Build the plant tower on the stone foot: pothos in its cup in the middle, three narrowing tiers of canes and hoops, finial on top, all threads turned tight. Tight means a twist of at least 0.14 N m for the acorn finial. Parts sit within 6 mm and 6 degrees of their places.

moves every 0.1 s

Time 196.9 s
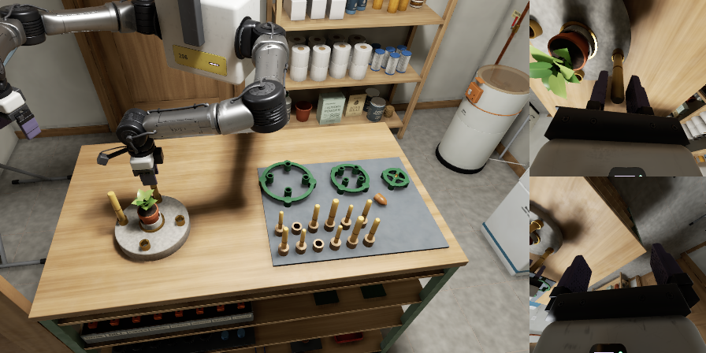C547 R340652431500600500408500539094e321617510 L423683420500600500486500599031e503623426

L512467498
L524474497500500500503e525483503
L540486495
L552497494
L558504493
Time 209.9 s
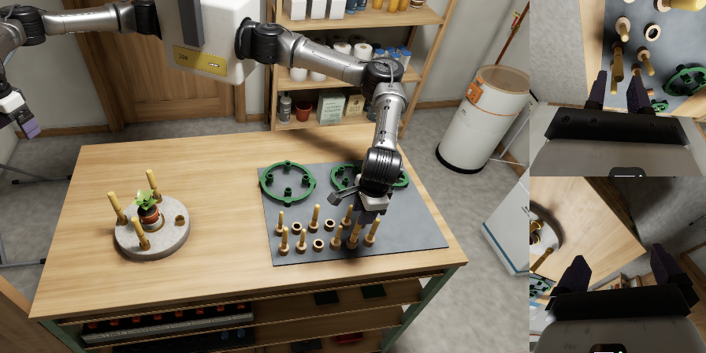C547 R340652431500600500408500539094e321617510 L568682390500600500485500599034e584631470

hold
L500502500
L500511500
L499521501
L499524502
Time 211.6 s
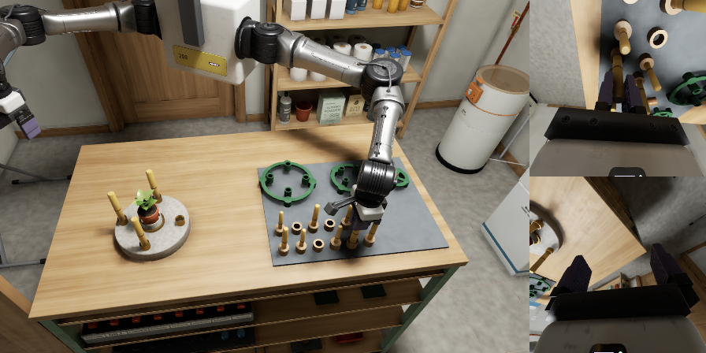C547 R340652431500600500408500539094e321617510 L568693390500600500486500599017e584632469

L500487500
L500472500
L499458500
L496452500
L487450501
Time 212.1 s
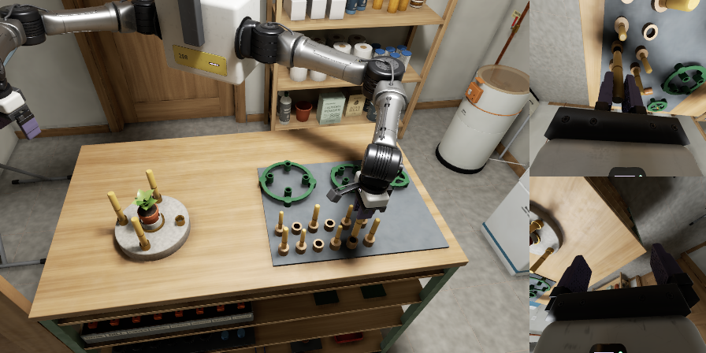C547 R340652431500600500408500539094e321617510 L567678390500600500486500599017e585630471

L477452502
L463465503
L452480504
L445492504e489492486
L443498504e488491484
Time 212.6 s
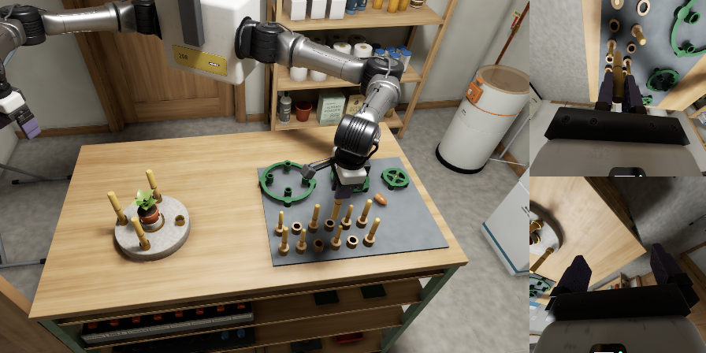C547 R340652431500600500408500539094e321617510 L548662392500600500486500599017e582627466

L444500504
L444501505
L443501505
L443502505
L443504505e476491476
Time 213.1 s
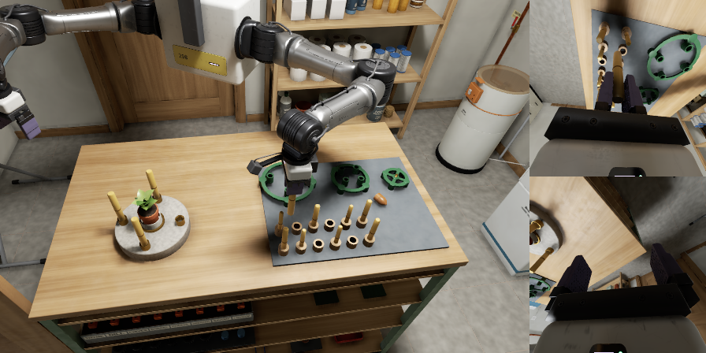C547 R340652431500600500408500539094e321617510 L518663395500600500486500599017e573624455

L443506504e473491475
L444507504
L444509505
L444510505
L444511504
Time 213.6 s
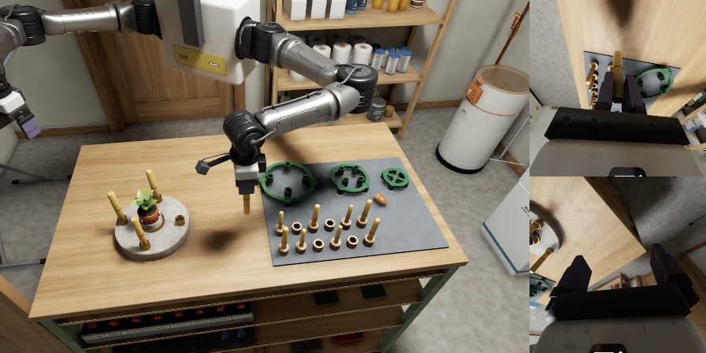C547 R340652431500600500408500539094e321617510 L489667397500600500486500599017e557621442

L444511504
L444512505e459499478
L445511505e457498480
L445511504e455498482
L446511504
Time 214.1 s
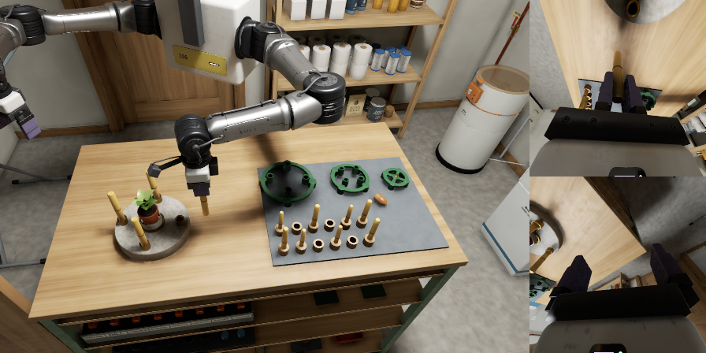C547 R340652431500600500408500539094e321617510 L461673399500600500486500599017e536621431

L448511504
L462512503
L477512502
L491508501
L497503500
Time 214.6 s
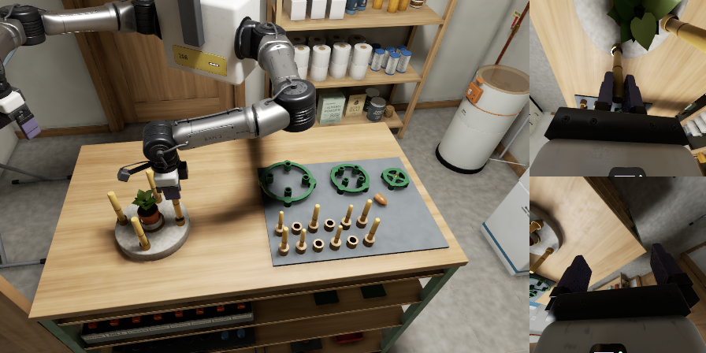C547 R340652431500600500408500539094e321617510 L444678401500600500486500599017e521624427

hold
hold
L501506500
L502513499
L501517500
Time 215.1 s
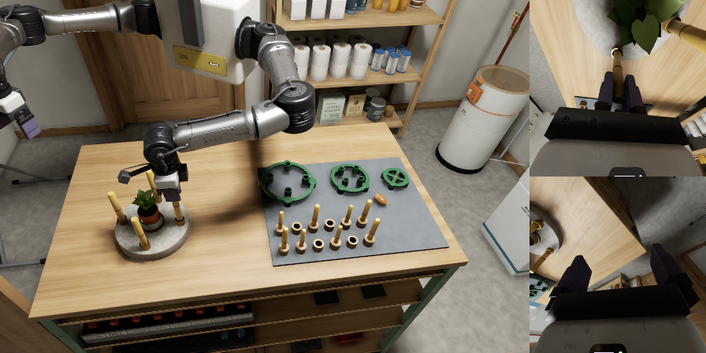C547 R340652431500600500408500539094e321617510 L444681400500600500486500599017e521625427

L500515500
L500509500
hold
L500501500
hold
L500501500500500500514
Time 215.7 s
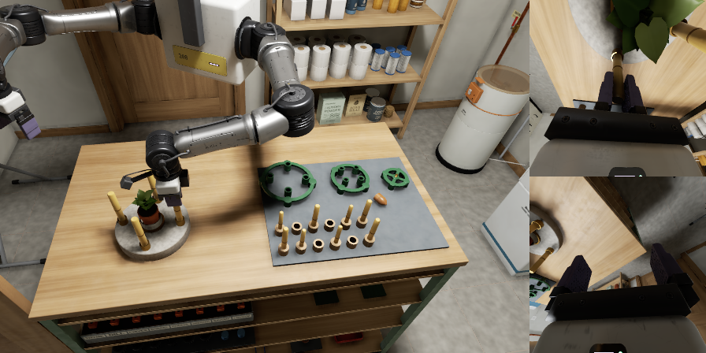C547 R340652431500600500408500539094e321617510 L444685400500600500486500599017e520627427

hold
hold
hold
hold
hold
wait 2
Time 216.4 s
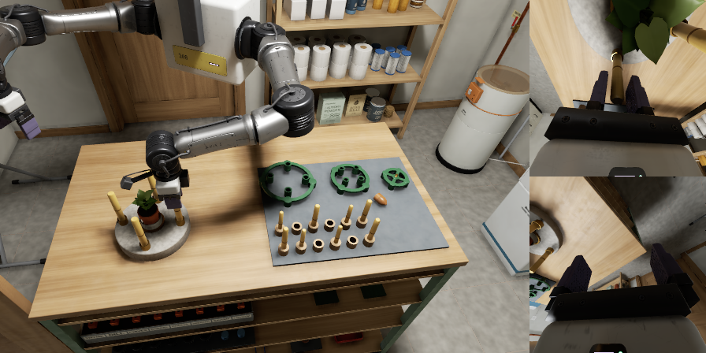C547 R340652431500600500408500539094e321617510 L444685400500600500486500599031e520627427

L500486500
L502474501e502485501
L510469503e510482503
L520475507500501500500
L533490513500502500500
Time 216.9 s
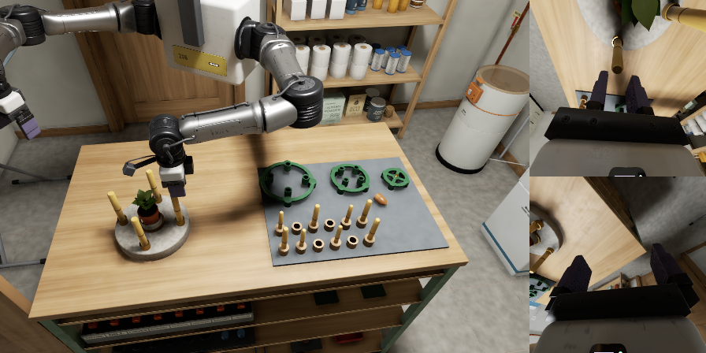C547 R340652431500600500408500539094e321617510 L449673402500600499487501599031e525622428

L544504517501503500535
L549515518501503499500
L550519518500503500500
L549521518500503500500
L549521518500503500500e544507524
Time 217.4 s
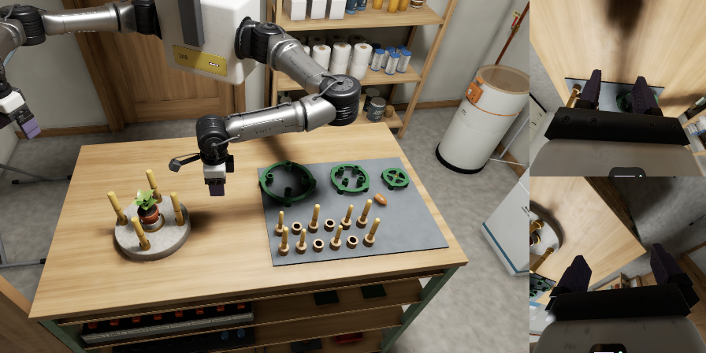C547 R340652431500600500408500539094e321617510 L474682412500600500492500600053e549626437

L549520518501503499500
L550520518501503500500
L550520518500503500500
L550520519500503500500
L550521519
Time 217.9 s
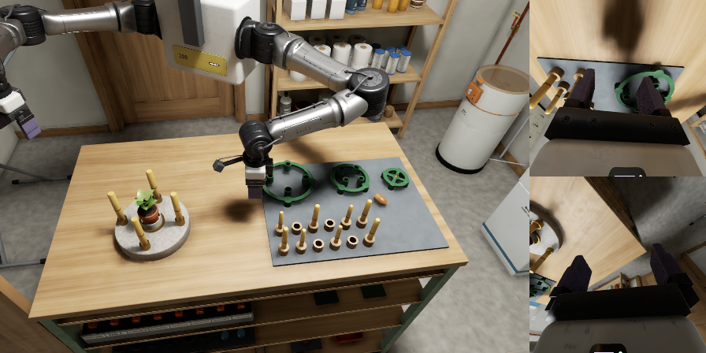C547 R340652431500600500408500539094e321617510 L500692421500600500497500600066e571630453

L549521518500502499500
L548520517500503500500
L546519517500503500500
L535518513500502500500
L521516508
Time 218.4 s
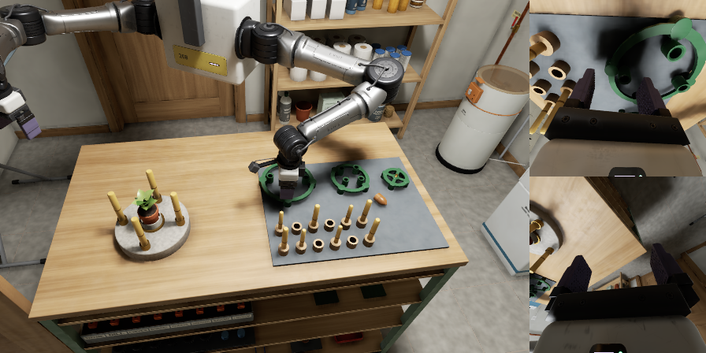C547 R341652431500600500408500539094e321617510 L521702429500600500502500600066e586633473

L508510502
hold
L500500500
hold
L500501500
L500507500
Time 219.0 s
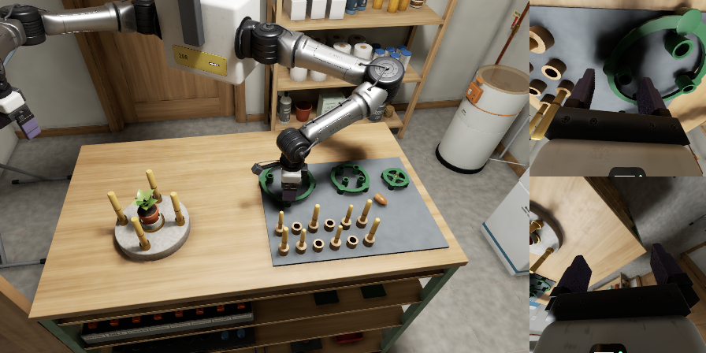C547 R340652431500600500408500539094e321617510 L523704429500600500502500600066e587633474

L500515500
L500521500
L500522500
L500519500
L500515500
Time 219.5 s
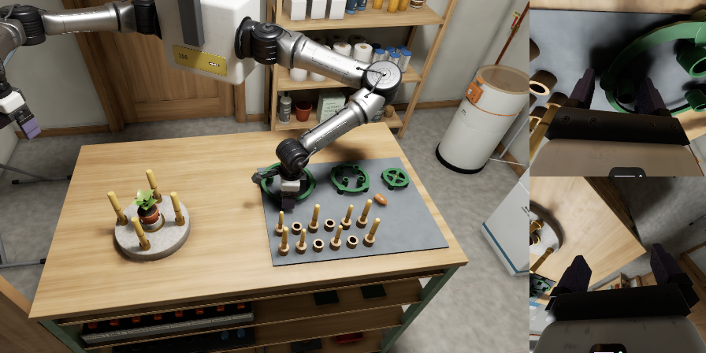C547 R340652431500600500408500539094e321617510 L523714429500600500502500600066e585635471

L500509500
hold
hold
L500499500500500500460
L500499499500500500460
L500500499500500500460
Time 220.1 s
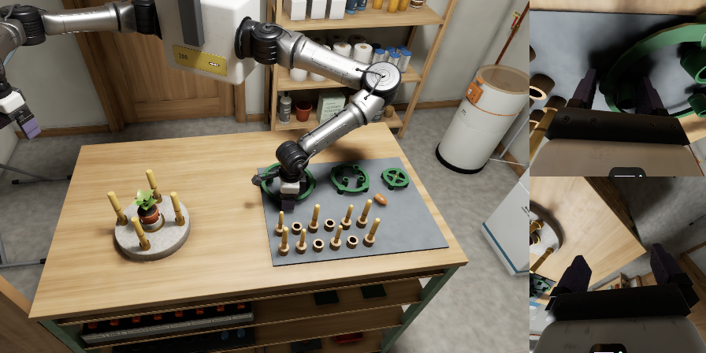C547 R340652431500600500408500539094e321617510 L523715429500600500502500600057e585635471

L500500500500500500460
L500500501501500500460
L500500501501500500490
L500500500500500500490
L500500500500500500490
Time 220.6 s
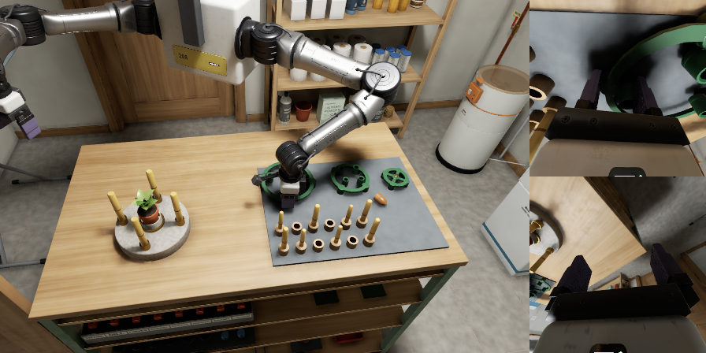C547 R340652431500600500408500539094e321617510 L523715429500600500502500600048e585635470

hold
hold
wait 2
L498488499
L493476497
L480470490
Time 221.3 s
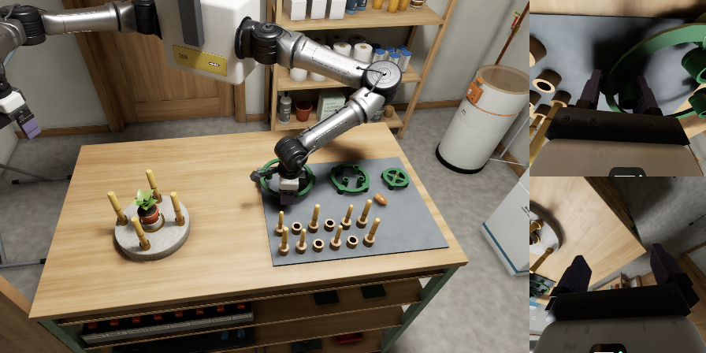C547 R340652431500600500408500539094e321617510 L521709428500600500501500600048e585635471

L467471484e483494472
L458473479
L455473478
L455475479500499500500
L454474479
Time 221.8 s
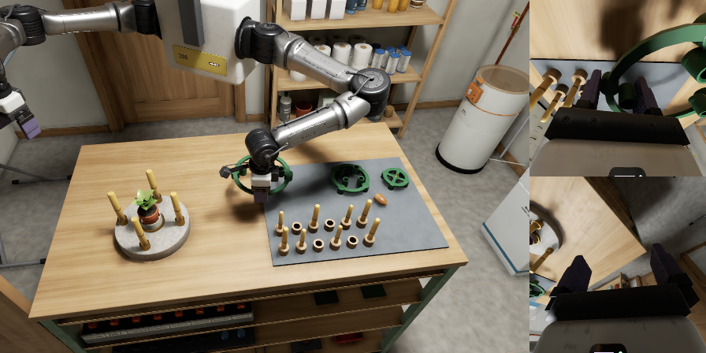C547 R340652431500600500408500539094e321617510 L499696418500600500501500600048e573631455

L455474478
L455474478
L455474478e460486471
L454474479
L455474479500499500500
